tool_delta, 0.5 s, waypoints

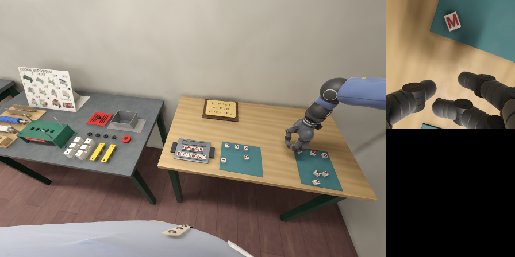R 523 711 471, 0 100 -2, 8 -2 -100, 12, tips 0 -30 177, 15 19 178, -15 -11 160. Base. Camera 797, 0 77 64, 100 1 0

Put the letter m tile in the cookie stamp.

R585509529500501489501t500499501i500500500m500500500 B500501500
